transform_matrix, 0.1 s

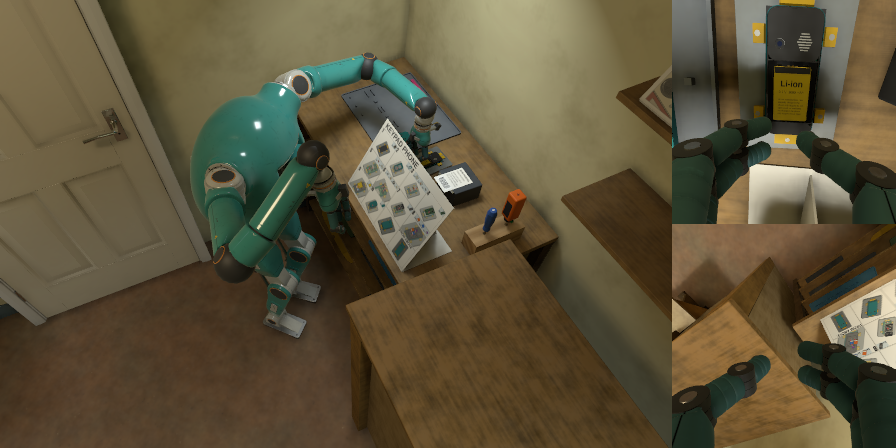R 392 -256 1236, 26 2 -97, -23 97 -4, 22, tips 0 -20 145, 12 19 146, -12 19 147. L 454 352 885, -2 -1 -100, 74 -67 -1, 20, tips 0 19 146, 12 -18 147, -12 -18 146. Base. Camera 669 -943 2275, -23 53 -82, 93 35 -3
right matrix: -0.937 -0.232 0.260 0.392 -0.235 0.972 0.021 -0.256 -0.257 -0.042 -0.965 1.236; gripper: 0.022; thumb: 0.000 -0.020 0.145; index: 0.012 0.019 0.146; middle: -0.012 0.019 0.147
left matrix: 0.673 0.739 -0.022 0.454 0.739 -0.674 -0.009 0.352 -0.021 -0.010 -1.000 0.885; gripper: 0.020; thumb: 0.000 0.019 0.146; index: 0.012 -0.018 0.147; middle: -0.012 -0.018 0.146
base: 0.000 0.000 0.000

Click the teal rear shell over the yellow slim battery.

right matrix: -0.937 -0.232 0.260 0.391 -0.235 0.972 0.021 -0.256 -0.257 -0.042 -0.965 1.236; thumb: 0.000 -0.020 0.146
left matrix: 0.693 0.721 -0.016 0.430 0.721 -0.693 -0.002 0.376 -0.013 -0.011 -1.000 0.895; gripper: 0.041; thumb: 0.000 0.030 0.146; index: 0.012 -0.029 0.147; middle: -0.012 -0.029 0.146
